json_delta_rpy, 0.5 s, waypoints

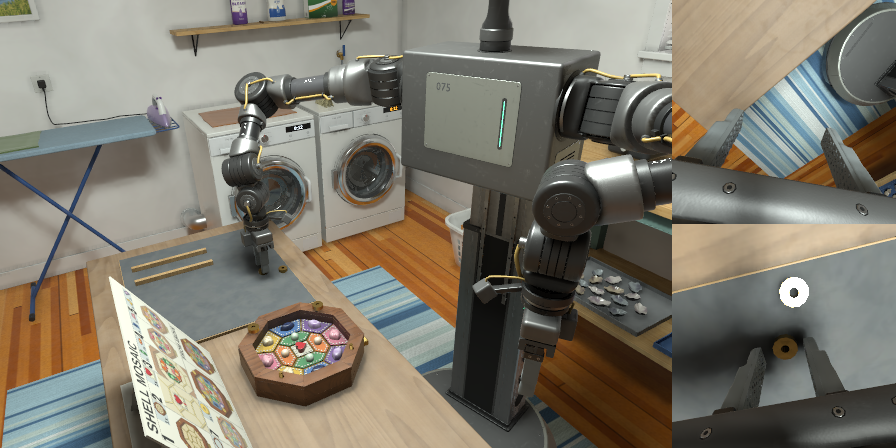R 367 -478 40, 0 0 -100, 29 96 0, 40. L 430 317 214, 1 -3 -100, -93 -36 0, 80. Base. Camera 1020 529 763, -61 -65 -46, -71 70 -5

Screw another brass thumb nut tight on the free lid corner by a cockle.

{"right": {"position": {"x": 0.0, "y": 0.0, "z": -16.0}, "rotation": {"roll": 0.0, "pitch": -0.1, "yaw": 0.0}}, "left": {"position": {"x": -0.8, "y": 0.0, "z": -0.5}, "rotation": {"roll": -0.2, "pitch": 0.0, "yaw": 0.0}}}
